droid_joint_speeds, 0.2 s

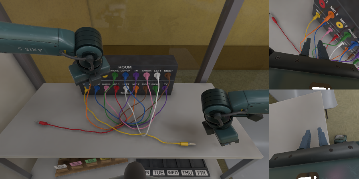R joints 100 54 -120 127 -108 97 -17, 347 -309 850, 1 -49 -87, -100 -3 0, 23. L joints 113 33 -110 110 -102 86 -70, 494 163 975, 40 27 -88, 56 -83 0, 23. Torso joints 345. Base. Head 0 41. Camera 114 0 1281, 75 0 -66, 0 -100 0

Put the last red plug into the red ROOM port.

[0.00, 0.00, 0.00, 0.00, 0.00, 0.00, 0.00, 0.80, 0.07, 0.55, -0.14, 0.28, -0.09, 0.17, 0.21, 0.80, 0.000, 0.000, 0.000, 0.00, 0.00, 0.00]
